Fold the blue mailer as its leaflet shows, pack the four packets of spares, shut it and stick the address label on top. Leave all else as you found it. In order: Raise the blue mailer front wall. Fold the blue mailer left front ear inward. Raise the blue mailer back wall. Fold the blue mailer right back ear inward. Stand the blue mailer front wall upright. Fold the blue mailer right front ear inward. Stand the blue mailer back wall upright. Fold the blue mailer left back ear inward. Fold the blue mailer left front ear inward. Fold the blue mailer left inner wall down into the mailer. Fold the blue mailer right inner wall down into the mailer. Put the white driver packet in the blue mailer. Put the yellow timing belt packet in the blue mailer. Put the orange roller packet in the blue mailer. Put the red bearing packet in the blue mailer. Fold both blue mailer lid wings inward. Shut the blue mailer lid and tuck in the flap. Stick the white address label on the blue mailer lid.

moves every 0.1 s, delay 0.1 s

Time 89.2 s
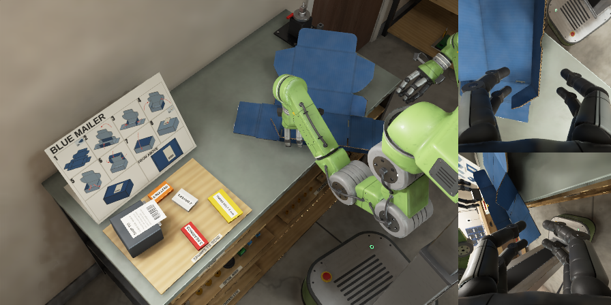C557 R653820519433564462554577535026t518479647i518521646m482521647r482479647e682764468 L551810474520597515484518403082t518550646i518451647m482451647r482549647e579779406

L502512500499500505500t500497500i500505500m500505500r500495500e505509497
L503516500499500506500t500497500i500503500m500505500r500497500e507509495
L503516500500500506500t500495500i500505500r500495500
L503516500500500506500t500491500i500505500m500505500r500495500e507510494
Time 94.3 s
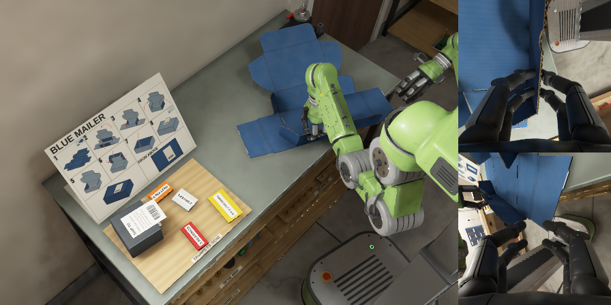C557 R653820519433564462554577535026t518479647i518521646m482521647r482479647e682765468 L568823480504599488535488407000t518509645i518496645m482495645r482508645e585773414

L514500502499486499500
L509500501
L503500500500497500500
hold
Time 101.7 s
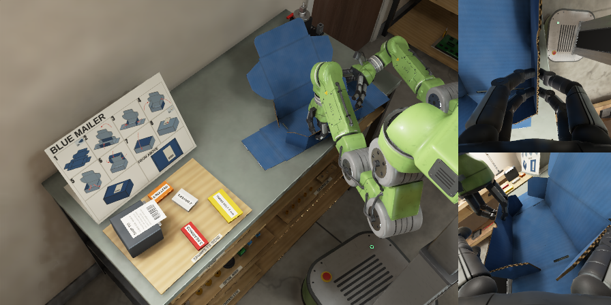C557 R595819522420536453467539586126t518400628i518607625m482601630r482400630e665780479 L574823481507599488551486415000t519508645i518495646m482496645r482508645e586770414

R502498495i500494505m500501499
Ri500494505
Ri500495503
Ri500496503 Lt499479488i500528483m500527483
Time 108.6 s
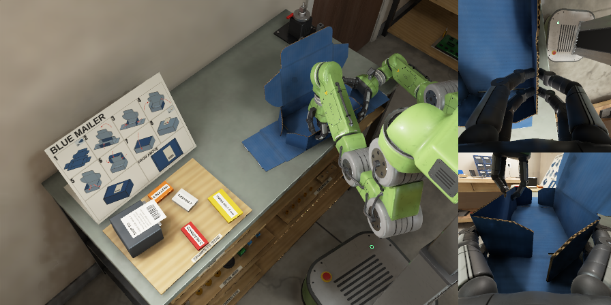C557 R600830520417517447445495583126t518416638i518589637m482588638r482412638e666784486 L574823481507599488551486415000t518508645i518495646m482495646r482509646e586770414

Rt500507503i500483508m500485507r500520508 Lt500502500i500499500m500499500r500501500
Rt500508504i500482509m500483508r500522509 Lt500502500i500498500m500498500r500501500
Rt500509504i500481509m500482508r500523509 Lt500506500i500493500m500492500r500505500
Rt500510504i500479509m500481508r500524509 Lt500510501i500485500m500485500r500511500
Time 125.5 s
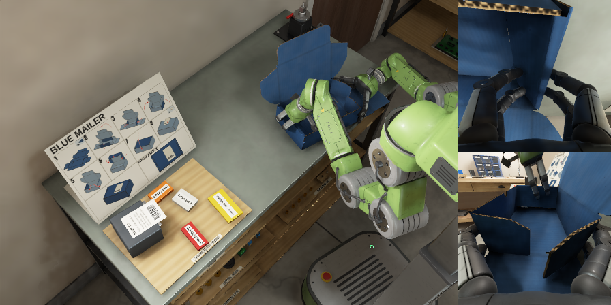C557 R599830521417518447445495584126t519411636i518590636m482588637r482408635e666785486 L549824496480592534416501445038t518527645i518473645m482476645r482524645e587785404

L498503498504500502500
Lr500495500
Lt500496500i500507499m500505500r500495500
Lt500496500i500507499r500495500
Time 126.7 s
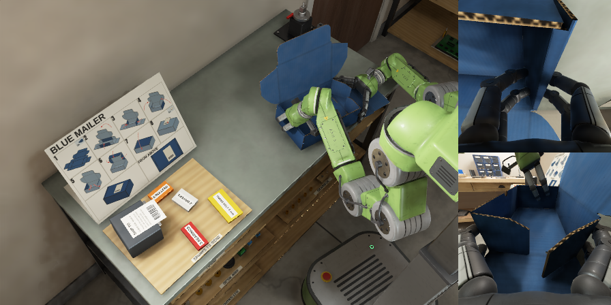C557 R599830521417518447445495583126t519410636i518588636m482588637r482408635e666785486 L548825496476589539416501445018t518517645i518483645m482486644r482515645e588787400

R501500499i500498502 L501500499501500500500t500492497i500512495m500510496r500488495
L501500499502500501500t500491496i500514494m500512495r500487494
Ri500498502 L500501499504500502500t500490496i500515494m500513494r500486494
R500500498t499503502 L500502499506500502500t500489496i500516494m500514494r500484494
L499503499506500502500t500489495i500517493m500515493r500483492
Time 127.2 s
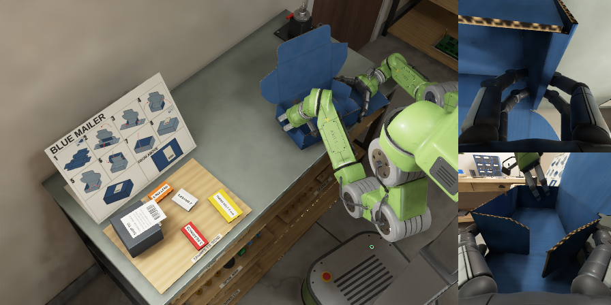C557 R599830521417518447445495583126t519411636i518589636m482588637r482408635e666785486 L548826496475587542416502446017t518516645i518483645m482487644r482515645e589787399

Rt499503501 L499503499505500503500t500488495i500518493m500516493r500482492
Ri500497502 L500501499503500504500t500487495i500519492m500518492r500481491
L500500499501500504500t500487495i500521492m500519491r500480490
Rt500502501 L500499499t500486494i500522491r500479489
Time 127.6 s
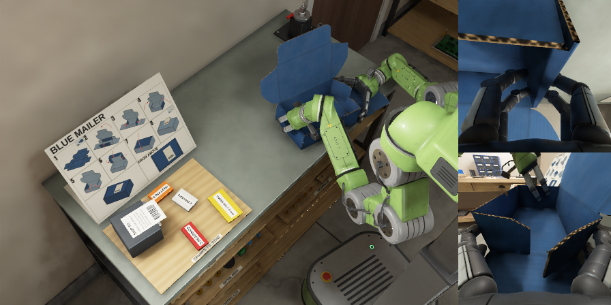C557 R599830520417518447445495583126t518412636i518590636m482588637r482408635e666785486 L548826496472584547416502446016t518516644i518484644m482487644r482514645e590789395

L500498499t500485493i500523490m500520490r500477488
Lt500484493i500524489m500521489r500476487
Ri500496502 Lt500483493i500525489m500522489r500475487
Lt500482492i500526488m500523488r500474485
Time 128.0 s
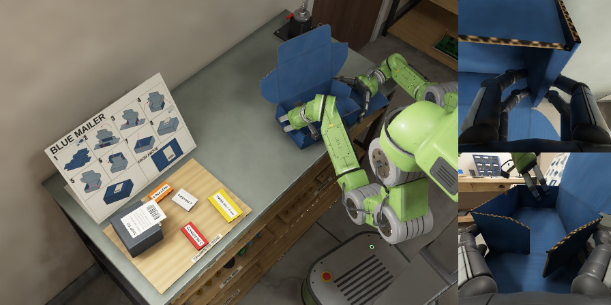C557 R599830520417518447445495583126t518411636i518590636m482588637r482408635e666785486 L548825496471583547416501446016t518516644i518484644m482488644r482514645e590789395

hold
Lt500485493i500523490m500520490r500477487
Lt500489496i500517494m500514494r500482492
Ri500496503 L500498499t500488495i500519492m500516492r500481490
Rt500502502 L500496499t500489495i500517493m500514493r500482491
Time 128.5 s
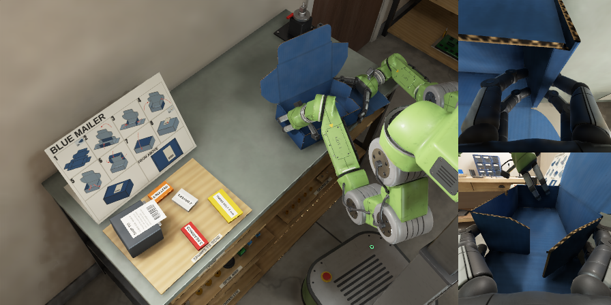C557 R599830520417518447445495583126t518411636i518590636m482588637r482408635e666785486 L548825496471583547416501446016t519516645i518484644m482488644r482514645e590789395

Lt500486494i500520492m500517491r500479489
Lt500489496i500517494m500514493r500482491
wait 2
L500500499t500494498i500509497m500507497r500490496
Rt500502501 L500502499t500499500i500501500m500501500r500499500
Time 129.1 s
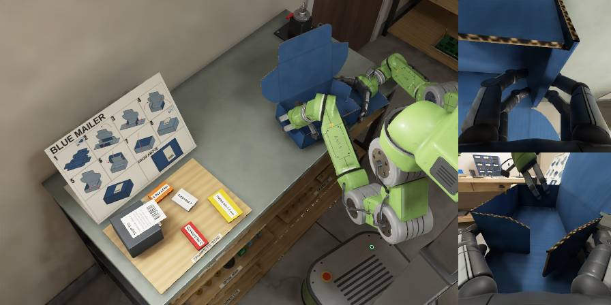C557 R599830520417518447445495583126t518411636i518590636m482588637r482408635e666785486 L548824496470583547416501446017t519516645i518484645m482488644r482514645e590789395

Ri500496502 L500505499t500501500i500499500m500499500r500501500
L500507499t500501500i500499500m500499500r500501500
L500508499t500502500i500498500m500498500r500502500
L500508499t500502500i500498500m500497500r500502500
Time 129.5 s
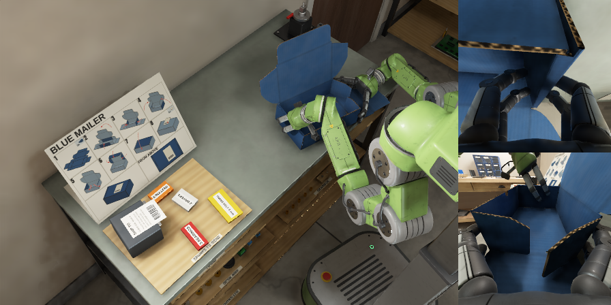C557 R599830520417518447445495583126t519411636i518590636m482588637r482408635e666785486 L548826496470583547416501446021t519518645i518481645m482486645r482517646e590789395

L500505499t500503500i500498500r500502500
Rt500502500 Lt500502499m500498499
Lt500500499
Lt500500501i500497501m500495502r500499501
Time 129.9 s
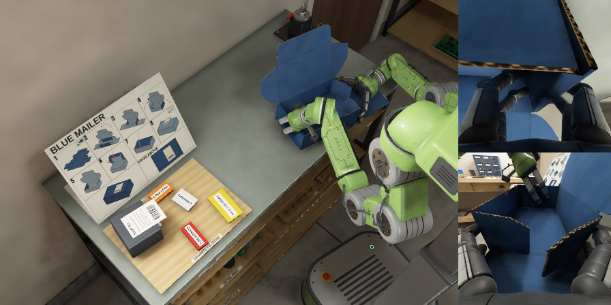C557 R599830520417518447445495583126t519411636i518589636m482588637r482408635e666785486 L548828496470583547416501446027t519521645i518478645m482483644r482519646e590789394

Lr500497501
Lt500499502m500495502
Ri500497502 Lt500497501i500499501m500498501r500495500
Rt500503502 Lt500496501r500499500
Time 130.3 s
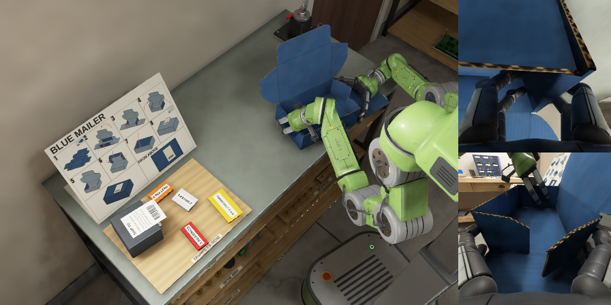C557 R599830520417518447445495584126t519411635i518589636m482588637r482408635e666785486 L548828496470583547416501446030t519520646i518475646m482478646r482517647e590789394

L500500499t500495500
Lt500495500
Lt500492497i500513496m500512496r500486495
Lt500484492i500527490m500525490r500474488
Lt500477488i500536484m500533484r500467482
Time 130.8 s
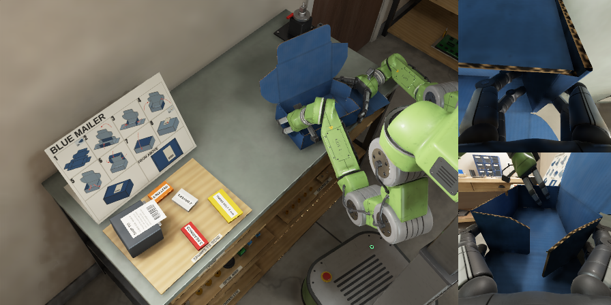C557 R599830520417518447445495583126t519411636i518590636m482588637r482408635e666785486 L548828496470583547416500446026t519516647i518474647m482479646r482515647e590789394

Li500531486m500528486
L501498499i500528487m500526487
Rt499503502 L501497499t500485492i500512495m500521490
L501496500
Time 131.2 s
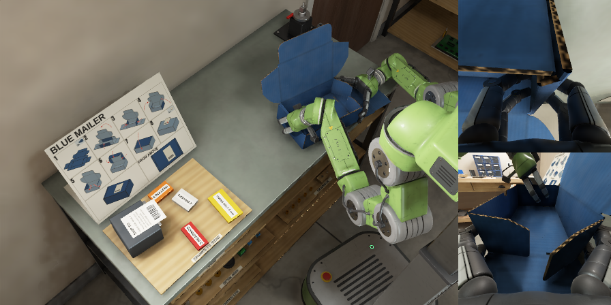C557 R599830521417517447445495583126t519411635i518591635m482588637r482408635e666785486 L548828496470583547416500446003t519509644i518490641m482489643r482508644e590789394

Ri500495503 L501496500
Lm500522489
Rr500500499
Rt500504502
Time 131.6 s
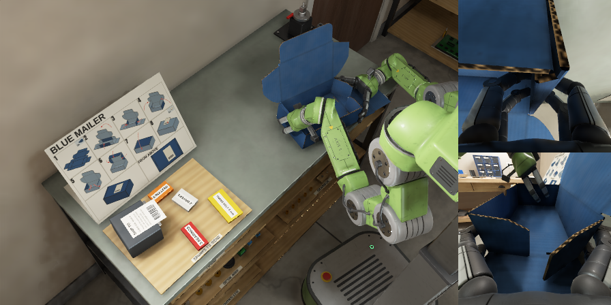C557 R599830521417517447445495583126t518410635i518591635m482588637r482408634e666785486 L548828496470583547416500446004t519509644i518490642m482488643r482507644e590789394

Ri500494503
Rt501504503 L501498500502500501500t500487493i500509496m500519491r500479488
L502500499510500506500t500491496i500504499m500514494r500484492
L503503498517500511500t500494497i500500501m500510496r500487494
L504506497516500510500t500496498i500497502m500508497r500490495
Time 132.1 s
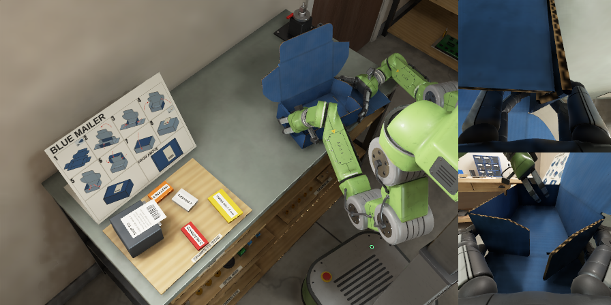C557 R599830521417517447445495583126t519410636i518590635m482588637r482409635e666785486 L548828496465577553416500446005t519509644i518489642m482488644r482508644e591790391

Rr500498499 L503508497511500506500t500498499i500497501m500506497r500491496
L502510499t500499500i500497501m500505498r500493497
Ri500495504 L502511499t500499500i500501499m500504498r500494497
L502512499t500499500i500501499m500503499r500495498
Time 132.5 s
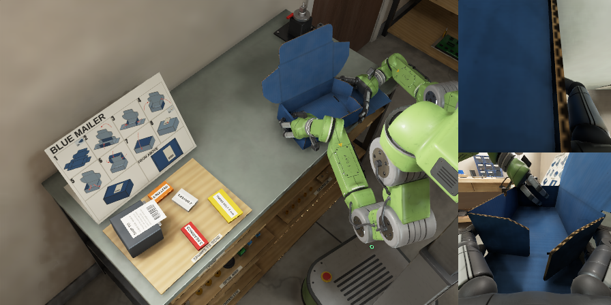C557 R600830520417517446445495583126t519410636i518590635m482588637r482408634e666785486 L548829496460568562416500446009t519510644i518486644m482487644r482508644e593793383

Rt500505502r500500501 Lt500499500
Rt499505502 L501510498502500502500t500499500i500499500m500502499r500495498
hold
Rr500501500 Lt500499499
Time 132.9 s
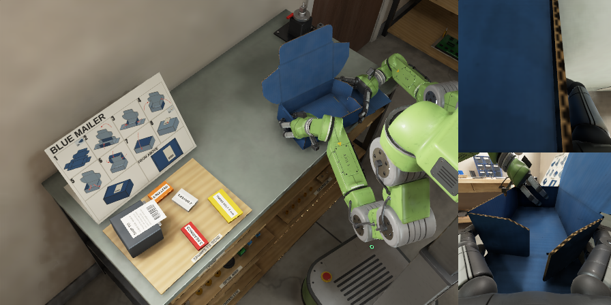C557 R600830520417517447445496584126t519411636i518590636m482588637r482407635e666785486 L548830496461569561416500446009t519511645i518486643m482487644r482509645e593793384

Lr500495498
Rt500501500i500499502m500504498r500497498 Lt500497499i500502500m500505499r500492497
Rt500496497i500504499m500508496r500495497 L501508498502500501500t500490495i500512495m500515493r500482491
R501499500i500502499m500506497r500497498 L501507499501500500500t500484492i500521490m500523488r500474485
R513498504502503498500t500494496i500504497m500505497r500497498 Lt500484491m500523487
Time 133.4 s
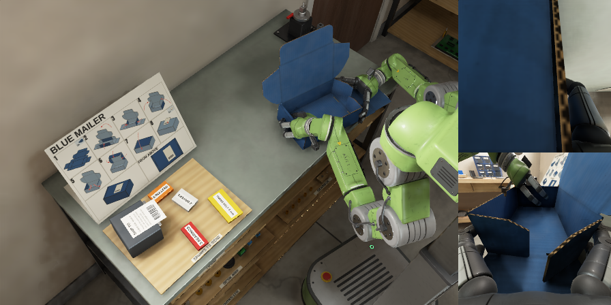C557 R599830520417517447445495584126t518409634i518594635m482593634r482404633e666785486 L548830496461570561416501446005t519510644i518489642m482488644r482508644e593793384

R525496509503506495500t500499500i500504497m500499500r500503501 Lt500485492m500523488r500475485
R526495510504505492500t500501502i500498501m500494504r500506504 L501506499
R520495509505502490500t500507505i500490507m500487508r500513508
R515496508505500488500t500502503i500496502m500496503r500504503
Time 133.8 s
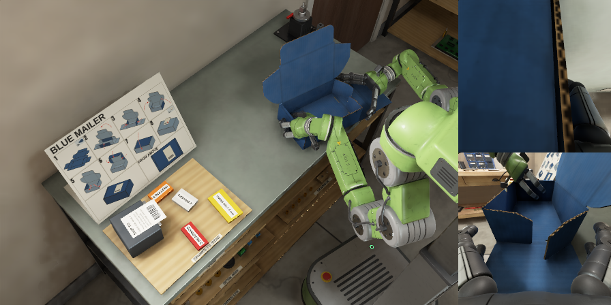C557 R608829524416527453450496587126t518407634i518595634m482592635r482408635e670786482 L548830496462570561416501446004t518510643i518490642m482488643r482508644e593793385

R513496508504500488500t500504503i500496502m500497502r500504503
R512496507504500488500t500503503i500496502m500499501r500501501
R512496506505500489500t500505503i500493504m500496503r500505503
R510497505505500490500t500504503m500496503r500505503
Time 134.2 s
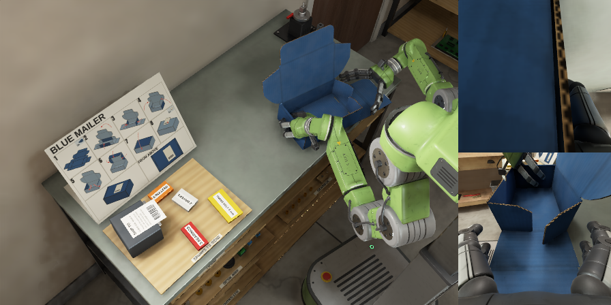C557 R614828527422544456450499587126t518412638i518588638m482586639r482413639e672785481 L548830496462570561416501446004t519510643i518490642m482488643r482508644e593793385

R507498504504500491500t500505503i500495503m500495503r500505503
R504498502504500491500t500504503i500497503m500495504r500504503
R502498501504500492500t500506504i500495504m500495503r500506504
R501499500504500493500t500509506i500496503m500495503r500504503
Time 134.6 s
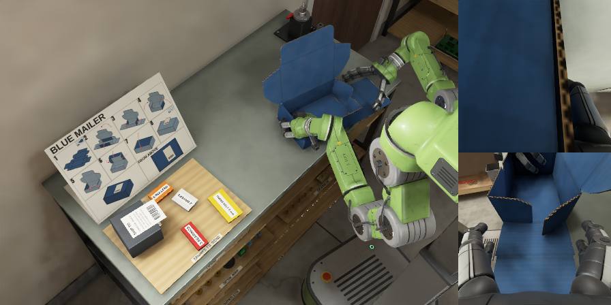C557 R617827529428556459450500587126t518418642i518583642m482581643r482419642e672784479 L548830496462570561416501446004t518510643i518490642m482488643r482508644e593793385

R501499500504500493500t500505503i500492504m500493503r500506503
R501499501504500493500t500508503i500493503r500505503
R501499500504500493500t500504501i500491502m500493502r500508502
R500499500504500493500t500508501i500491501m500491501r500507501
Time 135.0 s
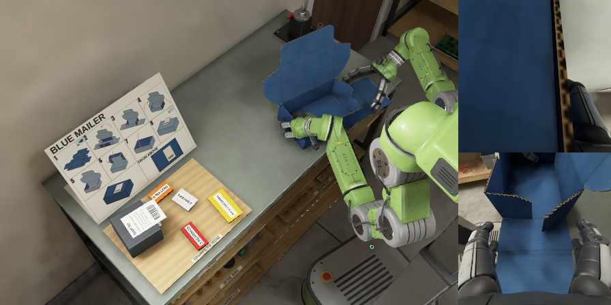C557 R617828530434565462451500587126t518427646i518575646m482574646r482425646e671784477 L548830496462570561416501446004t519510643i518490642m482488643r482508644e593793385

R500499499504499493500t500506500i500495500m500494500r500507500
R500500499504500493500t500507500i500495500m500495500r500504500
R500500499504500494500i500495500m500495500r500506500
R499499499504500494500t500507500i500495500m500495500
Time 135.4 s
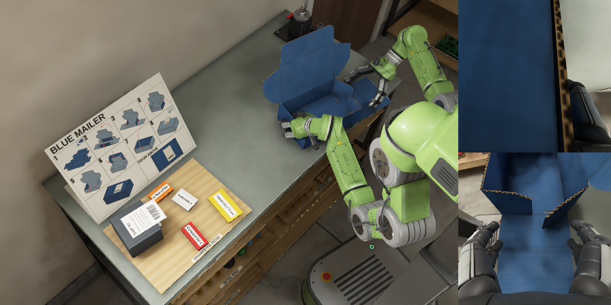C557 R618828530441574467451500587115t518435647i518566647m482566647r482433647e670783475 L548830496462570561416501446004t518510643i518490642m482488643r482508644e593793385

R499500499504500493500t500508500i500493500m500493500r500507500
R500500500504500493500t500508500
R500499500503500494500i500495500m500495500r500504500
R500499500502500496500t500498500i500495500m500495500r500504500
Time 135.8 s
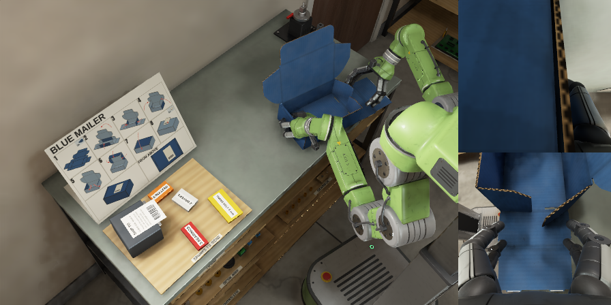C557 R618828530448580471450500587099t518444647i518559647m482559647r482440647e668784474 L548830496462570561416501446004t519510643i518490642m482488643r482508644e593793385

Rt500498500r500504500
R500500499t500500499i500498500
Rt500501500i500496501m500496501r500503501
Rt500507501i500488501m500488501r500511501
Rt500501500i500498500m500498500r500502500
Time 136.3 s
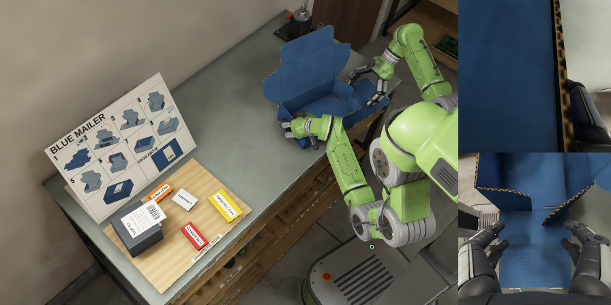C557 R618828530450582472450500587095t518444647i518555647m482555647r482445647e668783473 L548830496462570561416501446004t518510643i518490642m482488643r482508644e593793385

Ri500503499m500503499r500498499
R499501500
hold
Ri500502500m500502500
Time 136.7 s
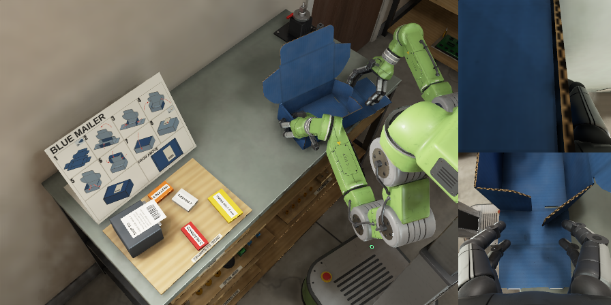C557 R618828530450582472450500587092t518445647i518553647m482553647r482446647e668783473 L548830496462570561416501446004t518510643i518490642m482488643r482508644e593793385

hold
hold
R488500491502500497500
R475502484504500494500t500498500i500502500m500502500r500498500
R470502482504500493500
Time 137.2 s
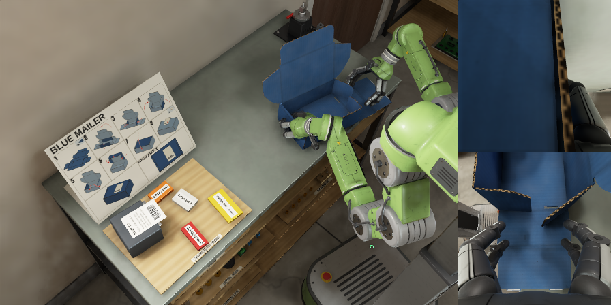C557 R616828529451583472450500587094t518445647i518555646m482555646r482445646e667784472 L548830496462570561416501446004t518510643i518490642m482488643r482508644e593793385

R473501484503501494500
R475501486502500496500t500497500i500503500m500503500r500497500
R475502486502500497500t500498500m500502500r500498500e491505495 Le501501496
R475501487502500498500t500495500i500507500m500504500r500496500
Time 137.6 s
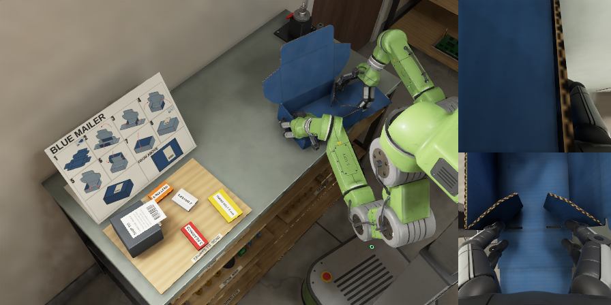C557 R605829522459588477451500587097t518443647i518556647m482557647r482443647e663785468 L548830496462570561416501446004t518510643i518490642m482488643r482508644e593793385

R478501488502500498500t500495500i500507500
R486500493i500507500
R497500499t500502500i500500499m500497500r500503500
R511499506499500501500t500507500i500495500m500494501r500506501
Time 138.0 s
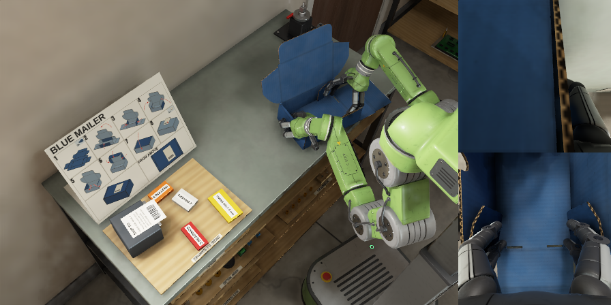C557 R597830518462590479451500587106t518439647i518561647m482560647r482440647e660786467 L548830496462570561416501446004t519510643i518490642m482488643r482508644e593792385

R524499512498500502500t500514500i500484501m500484501r500516501
R536498518499499503500t500521500i500472500m500472500r500528500
R542497521500496505500t500526498i500463497m500463496r500537496
R541492519507485509500t500524497i500467494m500467494r500533494
